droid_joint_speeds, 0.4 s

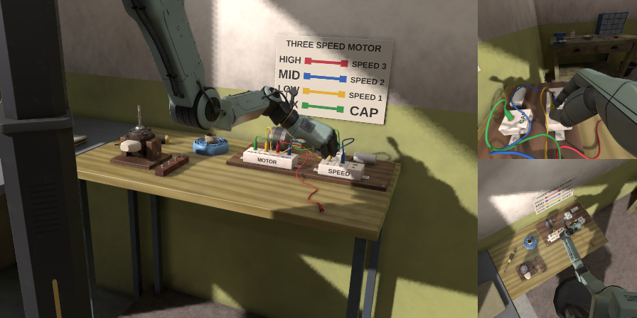R joints -35 20 69 -50 -68 124, 696 239 879, 58 22 -79, 40 -91 4, 0, tips 21 44 149, 22 67 151, 8 54 76, -14 51 68. Torso joints 741. Base. Camera -87 -927 1330, 36 87 -33, 93 -37 2

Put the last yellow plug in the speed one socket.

[0.00, 0.00, -0.06, -0.02, 0.04, 0.05, 1.00, 0.012, 0.069, -0.039, 0.014, -0.069, -0.046, 0.000, 0.003, 0.001, 0.000, 0.002, 0.001, 0.000, 0.000, 0.000, 0.000]
